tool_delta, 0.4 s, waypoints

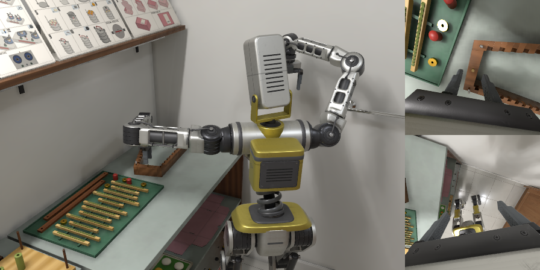R 370 526 1634, 0 100 0, 100 0 7, 110. L -274 870 1602, -1 100 0, 19 0 98, 44. Base. Camera 960, 0 42 91, 100 1 0

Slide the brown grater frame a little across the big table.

R500500500 L501502546499499500500
